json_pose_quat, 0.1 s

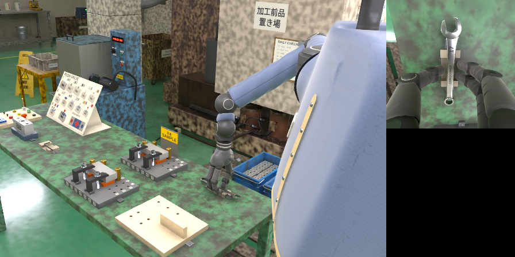R 339 -622 8, 2 5 -100, 59 81 5, 26, tips 0 -25 176, 15 24 178, -15 23 178. Base. Camera 255 731 825, 14 -91 -38, -99 -17 4
{"arm": {"position": [0.339, -0.622, 0.008], "rotation": [0.002, 0.309, 0.951, 0.025], "gripper": 0.026, "thumb": [0.000, -0.025, 0.176], "index": [0.015, 0.024, 0.178], "middle": [-0.015, 0.023, 0.178]}, "base": [0.000, 0.000, 0.000]}

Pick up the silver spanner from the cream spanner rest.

{"arm": {"position": [0.339, -0.622, 0.009], "rotation": [0.003, 0.309, 0.951, 0.025], "gripper": 0.020, "thumb": [0.000, -0.021, 0.176], "index": [0.015, 0.020, 0.178], "middle": [-0.015, 0.018, 0.178]}}
